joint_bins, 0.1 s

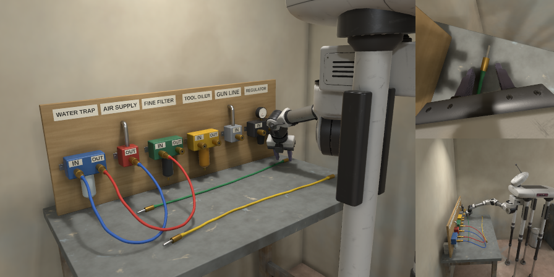R joints 66 92 -110 67 -112 61 75, 816 -458 28, 24 -47 -85, -89 -47 1, 45. Torso joints 636. Base. Camera -156 637 488, 79 -56 -24, -59 -81 -4

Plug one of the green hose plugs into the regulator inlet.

126 126 128 124 128 126 127 105 128 128 128 128
